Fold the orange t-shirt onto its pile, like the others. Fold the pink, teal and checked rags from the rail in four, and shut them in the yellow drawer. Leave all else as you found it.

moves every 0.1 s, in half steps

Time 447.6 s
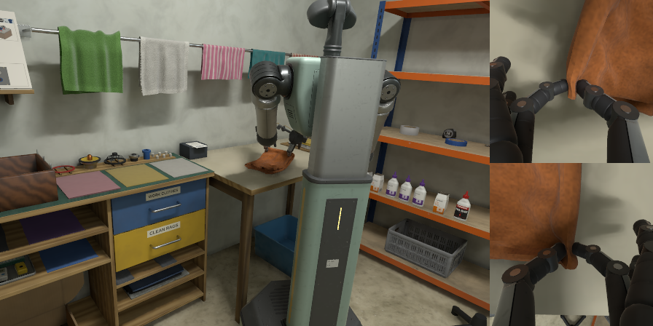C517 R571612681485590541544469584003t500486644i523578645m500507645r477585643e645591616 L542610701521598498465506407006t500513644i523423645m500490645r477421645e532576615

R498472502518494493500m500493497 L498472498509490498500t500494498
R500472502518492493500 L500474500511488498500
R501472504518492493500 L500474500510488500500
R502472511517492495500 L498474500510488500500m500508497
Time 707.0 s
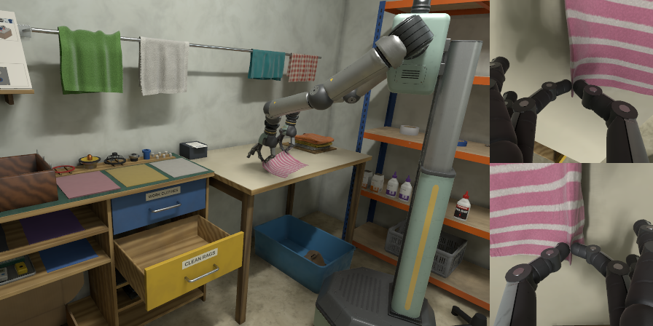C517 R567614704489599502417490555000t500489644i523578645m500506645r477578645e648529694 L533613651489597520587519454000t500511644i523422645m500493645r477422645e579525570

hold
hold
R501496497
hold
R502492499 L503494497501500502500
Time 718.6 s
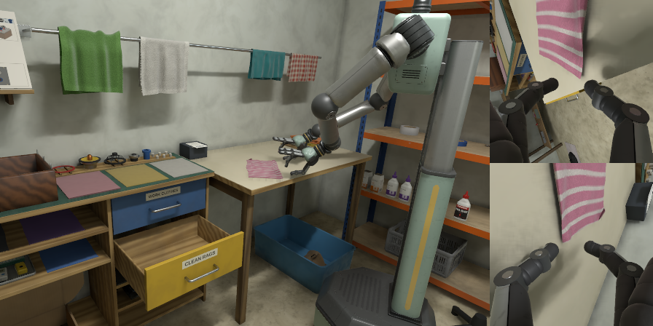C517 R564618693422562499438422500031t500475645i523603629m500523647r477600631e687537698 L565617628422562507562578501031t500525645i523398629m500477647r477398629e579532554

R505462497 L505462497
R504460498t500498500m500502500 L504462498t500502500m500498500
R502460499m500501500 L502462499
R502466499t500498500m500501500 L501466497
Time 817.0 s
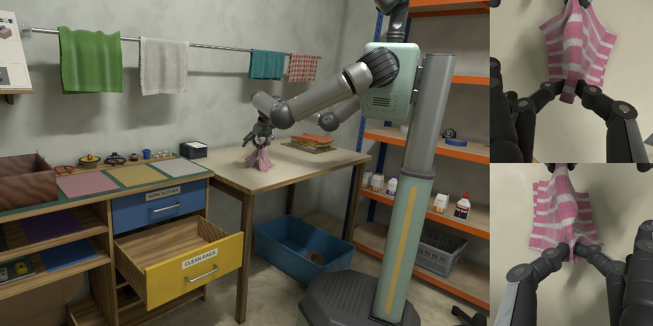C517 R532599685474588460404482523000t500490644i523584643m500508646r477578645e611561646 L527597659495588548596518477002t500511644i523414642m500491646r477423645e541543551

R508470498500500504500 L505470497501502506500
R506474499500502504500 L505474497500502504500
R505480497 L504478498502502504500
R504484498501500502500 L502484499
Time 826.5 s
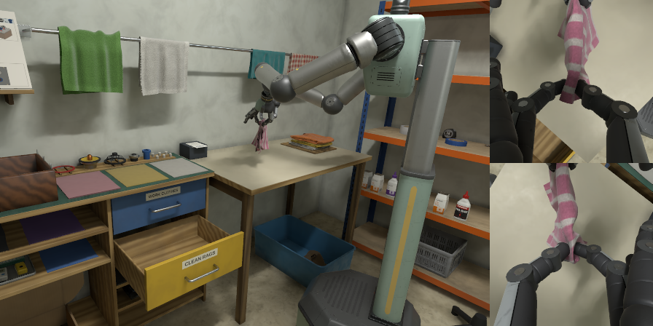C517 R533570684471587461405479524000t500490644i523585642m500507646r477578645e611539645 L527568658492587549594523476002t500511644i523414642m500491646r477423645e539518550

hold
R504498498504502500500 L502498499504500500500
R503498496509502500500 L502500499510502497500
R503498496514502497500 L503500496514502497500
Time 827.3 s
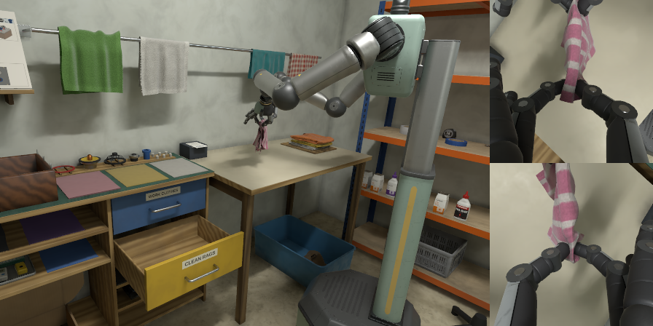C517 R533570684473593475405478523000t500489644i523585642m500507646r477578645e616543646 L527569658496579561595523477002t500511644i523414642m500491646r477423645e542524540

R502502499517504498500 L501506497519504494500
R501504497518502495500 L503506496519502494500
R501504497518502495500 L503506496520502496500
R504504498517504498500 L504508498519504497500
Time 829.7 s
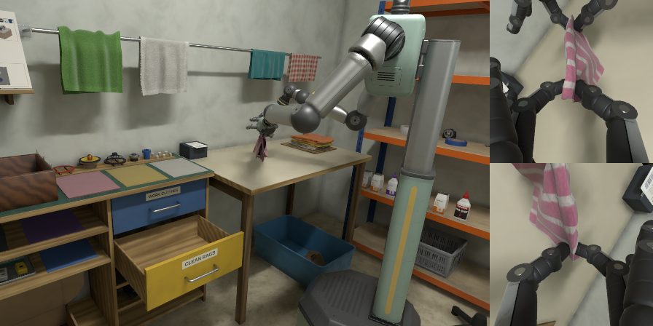C517 R535581683452587511415451519000t500490644i523586642m500508646r477578645e640556636 L530580657490549587585550481002t500511644i523414642m500491646r477423645e556540520

R512514496505500513500t500507497m500490496e524508480 L509512495503500514500
R510508497503500510500t500506498m500491497e516504482 L507508496503500510500
R506504499501500506500e505502493 L505506497
Rm500491496e499500498 L502500499501500502500
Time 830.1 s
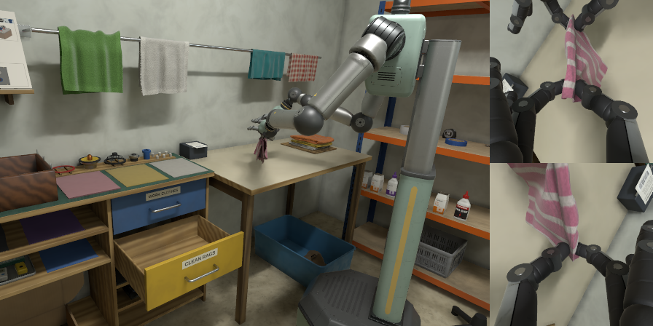C517 R537583682446583512419445518000t500490645i523586642m500507646r477578645e644558632 L531583656487547587581556482002t500511644i523414642m500491646r477423645e558541519

hold
Rt500507497
hold
hold
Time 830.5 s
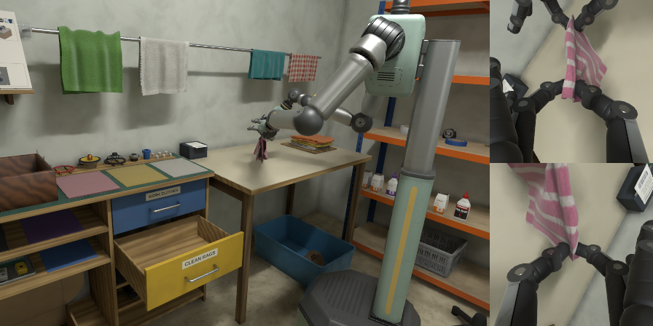C517 R537583682446583512419445518000t500490645i523586642m500507646r477578645e644558632 L531583656487547587581556482002t500511644i523414642m500491646r477423645e558541518

hold
hold
hold
hold
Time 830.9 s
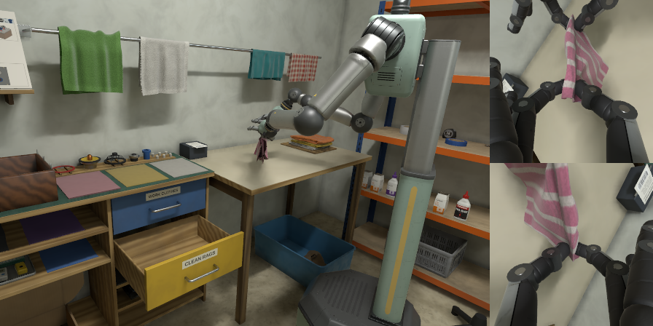C517 R537583682446583512419445518000t500490645i523586642m500507646r477578645e644558632 L531583656487547587581556482002t500511644i523414642m500491646r477423645e558541518

L502498499
hold
hold
hold
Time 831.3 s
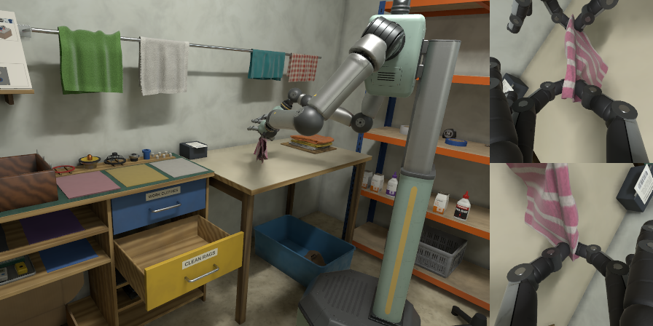C517 R537583682446583512419444518000t500490645i523586642m500507646r477578645e644558632 L531583656487547587581556482002t500511644i523414642m500491646r477423645e558541518

hold
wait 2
Re500500521
Re505502534
Re506502549
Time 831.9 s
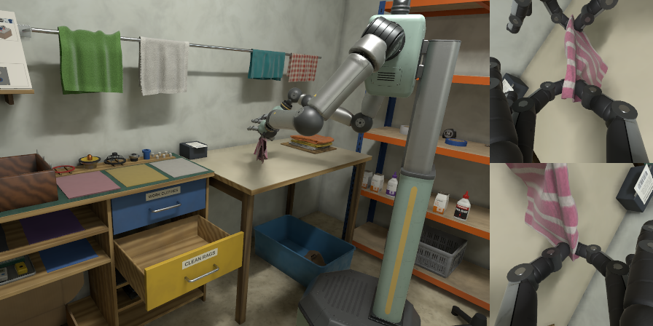C517 R537583682446583513419445518000t500490645i523586642m500507646r477578645e645558635 L531583656487547587581556482002t500511644i523414642m500491646r477423645e558541518

Rt500508497m500489495e501498545
R500498500e502496554 L502498499
Rt500507497m500491496e505494577
Rt500508497m500489495e502492567
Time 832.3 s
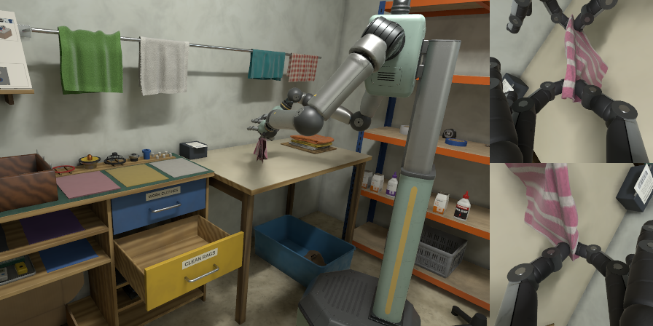C517 R536583682446583513419445518000t500490645i523586642m500508646r477578645e647558645 L531583656487547587581556482002t500511644i523414642m500491646r477423645e558541518

R503498501t500509496m500486494e497490554
Rt500511495m500484492e498486560
Rt500512494m500482491e500482566
R502498499t500514494m500480490e501478572
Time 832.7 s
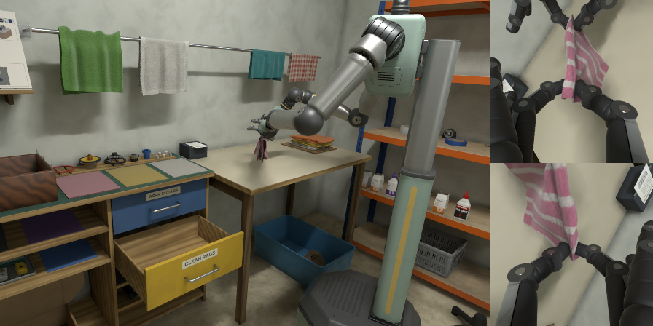C517 R537583682446583513419445518000t500490645i523586642m500507646r477578645e648555658 L531583656487547587581556482002t500511644i523414642m500491646r477423645e558541518

R500496500t500514493m500479489e501472577
Re502468579
R514500497496500502500e514480556 L512498496497500504500
R530500493496500505500e532492530 L525498491496500505500e498498492
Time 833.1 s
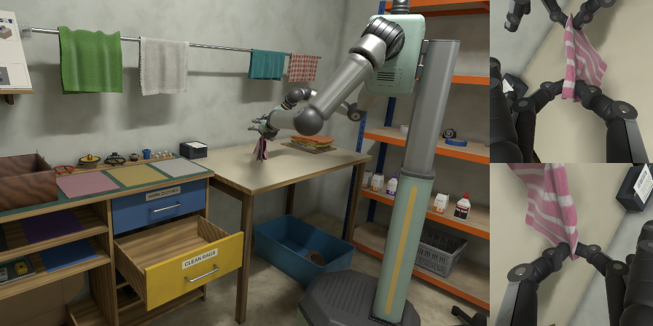C517 R537583682446583512419444519000t500490645i523587642m500507646r477578645e650550673 L531583656486547587580557482002t500511644i523414642m500491646r477423645e558541518

R544498485495500507500e552502513 L538496486495500507500
R553498480494500510500t500511495m500484492r500499500 L544496481492500511500
R557502478492500511500t500508496i500502499m500488494 L549498478491500512500
R553502476492500511500t500506497m500491496 L547498477492500511500
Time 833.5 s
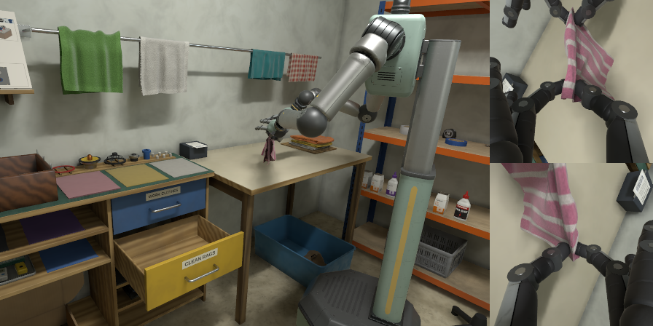C517 R549583678439579508424439522000t500490645i523587641m500508646r477577646e665551673 L542582652482551584576562478002t500511644i523414642m500491646r477423645e560542514

R547502474492500511500 L541498475491500509500
R544502472492500511500 L535500472491500509500
R537500468492500511500 L530498468491500509500
R533500464492500507500r500501500 L527498465490500507500
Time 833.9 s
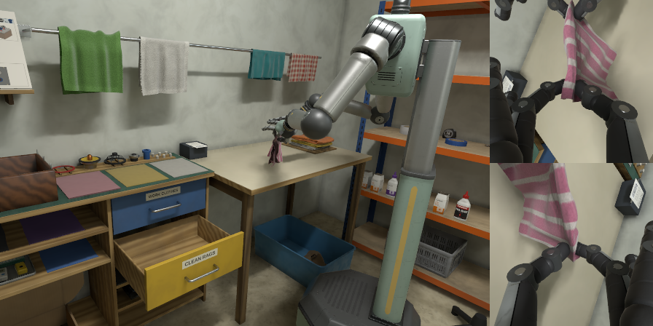C517 R558584671434575503428435526000t500490644i523588640m500508646r477577645e679552671 L549583646478556580571565474002t500511644i523414642m500491646r477423645e563542509

R530502459492500502500 L520498462490500503500
R525502459491500500500 L520500462490500499500
R525502459490498499500 L519500460489500497500e492486477
R526502456489498497500 L518500458489500497500
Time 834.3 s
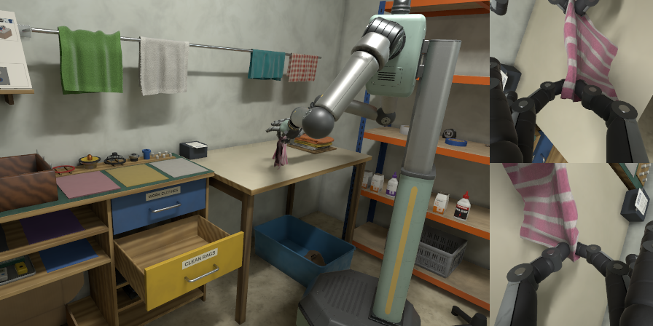C517 R563584662434575497428437530000t500490644i523588640m500508646r477578645e686553667 L553583637479562576572562469002t500511644i523414642m500491646r477423645e563540504

R525502454489500497500 L517500456488500499500
R525502454489500497500 L522500456488500499500
R526502452489500497500 L521500455489500497500
R524502453490500499500 L520502453489498497500
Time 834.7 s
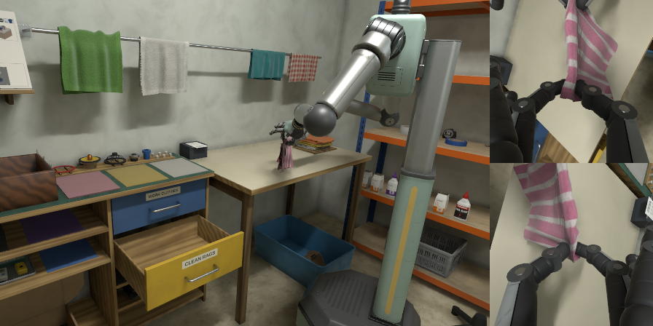C517 R568585653435576492427441535000t500490644i523588640m500507646r477578645e689553663 L556583629479567571573559465002t500511644i523414642m500491646r477423645e562537498

R523502451490498499500 L520502453489498497500
R523504451489498497500 L521502450489500497500
R523504451489500497500 L520502453490500499500
R521502455490500499500 L518502458490500499500
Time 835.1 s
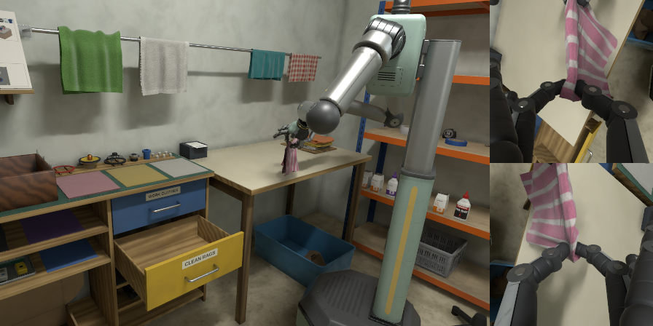C517 R573586641437576485426446539000t500490644i523588640m500507646r477578645e692554659 L561584617480574565574555461002t500511644i523414642m500491646r477423645e563534492

R517502464493500499500 L515502465492500498500
R512500471495500498500 L512502471493500499500
R508500482 L509502484
L504500495
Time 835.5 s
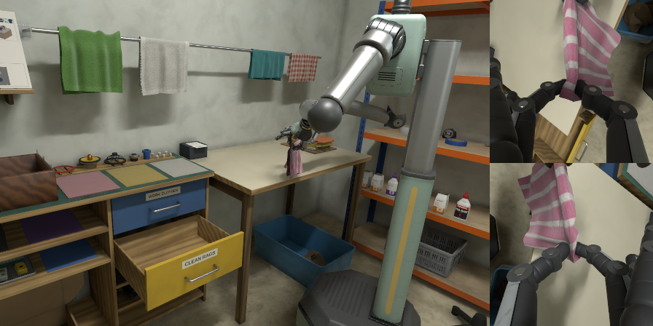C517 R575586636438576483425448541000t500490644i523588640m500507646r477578645e694554656 L562585612480576562574553459002t500511644i523414642m500491646r477423645e563532488

hold
hold
hold
hold
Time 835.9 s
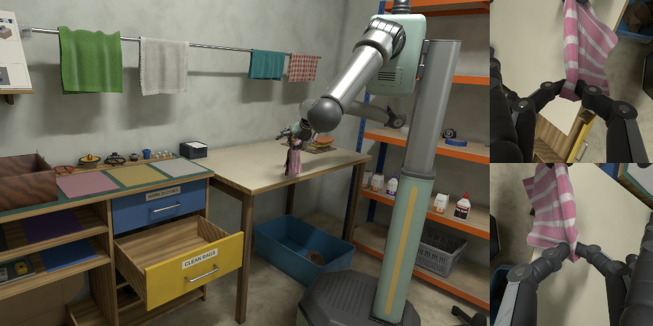C517 R575586636438576483425448541000t500490644i523588640m500507646r477578645e694554656 L562585613481576562574553459002t500511644i523414642m500491646r477423645e563532488

R503500501
L503500501
hold
hold
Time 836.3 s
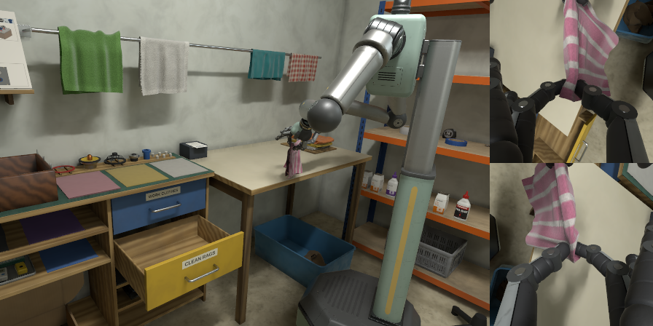C517 R575586636438576483425448541000t500490644i523588640m500507646r477578645e695554656 L562585613481576562574553459002t500511644i523414642m500491646r477423645e563532489

hold
hold
hold
hold
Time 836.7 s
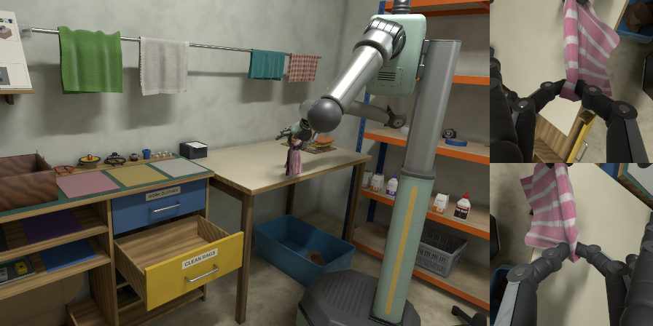C517 R575586636438576483425448541000t500490644i523588640m500507646r477578645e695554656 L563585613481576562574553459002t500511644i523414642m500491646r477423645e563532489

hold
hold
hold
hold
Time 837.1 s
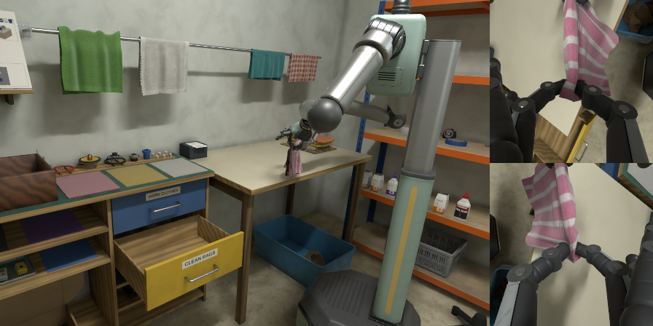C517 R575586636438576483425448541000t500490644i523588640m500507646r477578645e695554656 L563585613481576562574553459002t500511644i523414642m500491646r477423645e563532489

B501503499
B503509497
B505516495
B507522494
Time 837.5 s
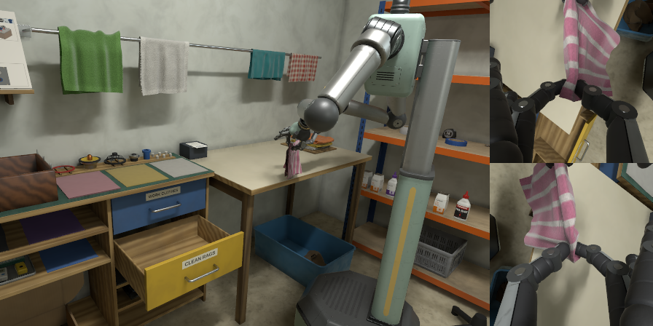C517 R573586634437576483426448542000t500490644i523588640m500507646r477578645e693554653 L560585611481576562574553458002t500511644i523414642m500491646r477423645e560532487

R497500495 B510528492
B512534490
B513538488
B515543486
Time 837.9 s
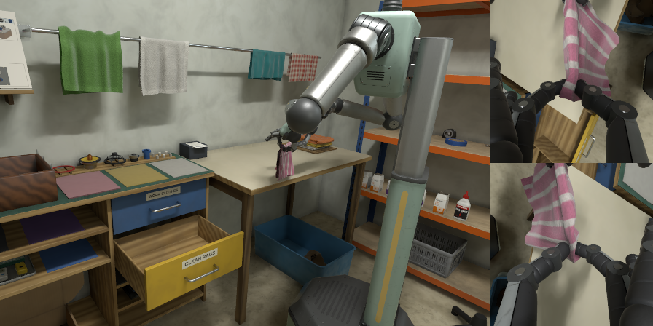C517 R562586626437576485427448544000t500490644i523588640m500507646r477578645e684554642 L549585603483576562572553455002t500511644i523414642m500491646r477423645e546532480

B517548485
B518552484
B520556483
B521561481
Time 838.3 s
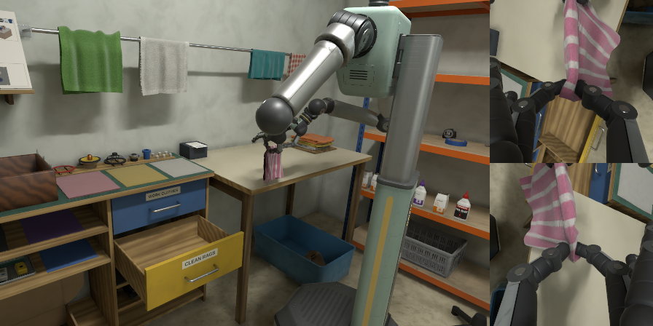C517 R547586614436576488429448548000t500490644i523588640m500507646r477578645e669554624 L532585592486576563570553452002t500511644i523414642m500491646r477423645e524532469

B522564480
B523565480
B524566480
B524567479
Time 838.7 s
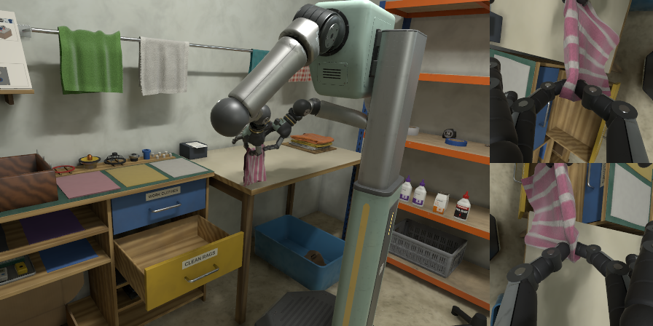C517 R526586600436576492432448552000t500490644i523588640m500507646r477578645e650554604 L510585579490576564567553448002t500511644i523414642m500492646r477423645e495532458

B525569478
B524568479
B524568479
B524568479
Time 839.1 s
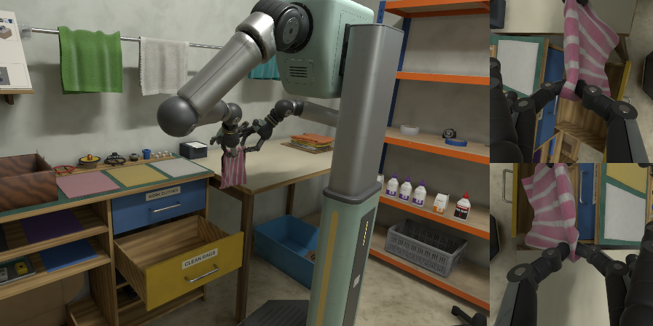C517 R504586587435576497436448556000t500490644i523588640m500507646r477578645e628554583 L487585567495576565563553443002t500511644i523414642m500492646r477423645e464532447

B522564480
B522563481
B521560482
B520556483
